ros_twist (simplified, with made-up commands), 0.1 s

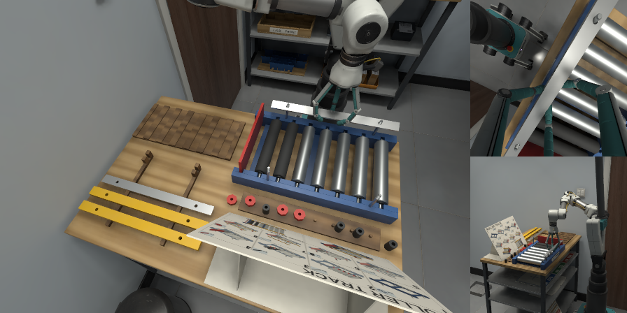R 387 -14 94, -1 0 -100, 100 -1 -1, 35, tips 0 -11 201, 27 15 199, -27 15 199. Base. Camera 983 -86 683, -52 -24 -82, -32 95 -7

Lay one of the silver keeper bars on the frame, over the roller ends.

twist: {linear: {x: -0.006, y: 0.006, z: -0.069}, angular: {x: 0.00, y: 0.00, z: 0.00}}
gripper: {position: 0.032}
thumb: {thumb_x: 0.000, thumb_y: -0.022, thumb_z: 0.005}
index: {index_x: 0.049, index_y: 0.096, index_z: 0.020}
middle: {middle_x: -0.049, middle_y: 0.088, middle_z: 0.020}
cmd_vel: {linear: {x: 0.000, y: 0.000}, angular: {z: 0.00}}
